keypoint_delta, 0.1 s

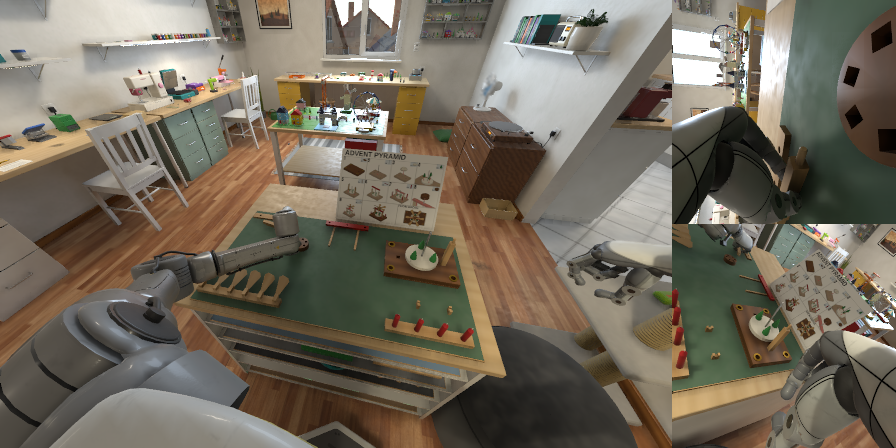R 523 407 260, 0 100 0, -51 0 86, 6, tips 17 35 123, 18 67 124, 7 47 80, -11 44 71. L -238 624 700, -64 70 30, -41 3 -91, 4, tips 16 -35 134, 17 -63 135, 7 -47 77, -11 -43 68. Base. Camera 648, 0 66 75, 100 0 0

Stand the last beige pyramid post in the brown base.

R500500500498500504502500496t500501500i500499500m500500500r500500500 L500486500503500504499500496t501491497i501508497m500500498r500500498 B500500500
